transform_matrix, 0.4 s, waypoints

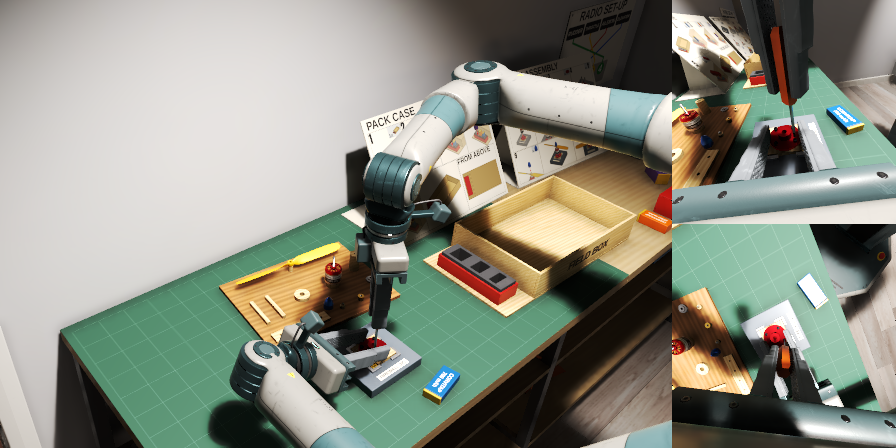R 539 -98 130, 0 0 -100, -41 91 0, 20. L 547 -112 47, -47 -80 -37, -86 51 0, 45. Base. Camera 392 681 835, 23 -80 -56, -95 -31 5
right matrix: -0.913 -0.408 -0.005 0.539 -0.408 0.913 0.001 -0.098 0.004 0.003 -1.000 0.130; gripper: 0.020
left matrix: -0.187 -0.861 -0.474 0.547 -0.315 0.509 -0.801 -0.112 0.930 0.000 -0.366 0.047; gripper: 0.045
base: 0.000 0.000 0.000

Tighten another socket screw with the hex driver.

right matrix: -0.559 -0.829 -0.006 0.539 -0.829 0.559 -0.001 -0.098 0.004 0.004 -1.000 0.126; gripper: 0.000
left matrix: -0.187 -0.861 -0.474 0.547 -0.321 0.509 -0.798 -0.112 0.928 0.003 -0.371 0.047
base: 0.000 0.000 0.001
